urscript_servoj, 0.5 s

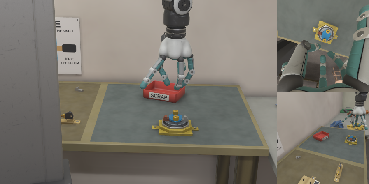R joints 74 35 106 0 39 65, 202 -498 165, 0 0 -100, -76 -65 0, 30, tips 0 -23 146, 113 -36 129, 14 18 147, -13 19 147, -113 -36 129. Torso joints 823. Camera -1098 -96 647, 91 -20 -35, -21 -98 1
servoj([1.2939, 0.6076, 1.8571, 0.0018, 0.6788, 1.1385])
rq_move(207)
set_thumb([0.000, -0.023, 0.146])
set_index([0.113, -0.036, 0.129])
set_middle([0.014, 0.018, 0.147])
set_ring([-0.013, 0.019, 0.147])
set_little([-0.113, -0.036, 0.129])
set_torso([0.823])

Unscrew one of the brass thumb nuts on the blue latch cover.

servoj([1.2989, 0.6712, 1.8426, 0.0036, 0.6237, 1.9456])
rq_move(206)
set_index([0.113, -0.037, 0.129])
set_middle([0.014, 0.019, 0.147])
set_little([-0.113, -0.037, 0.129])
